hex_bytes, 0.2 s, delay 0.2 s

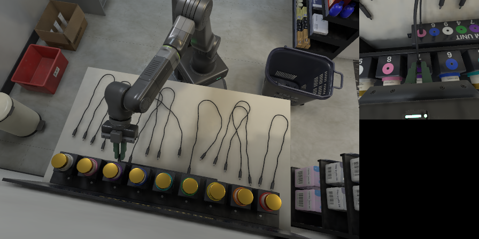R -204 731 135, -13 71 -69, 98 0 -17, 10. Base. Camera 882, 1 94 35, 100 -1 0

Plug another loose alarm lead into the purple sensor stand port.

7F87FF804800800800FFF7FC8037FF
